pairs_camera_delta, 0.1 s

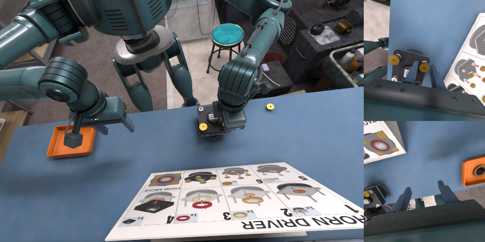R -179 22 492, 12 45 88, -99 11 8, 68. L 137 7 535, 13 44 89, 10 89 -45, 31. Base. Camera 587, -13 -44 -89

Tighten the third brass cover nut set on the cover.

L: rotation rx=-3.0 ry=-10.4 rz=-20.9 | base forward=+0 left=+0 turn_left=+0.0
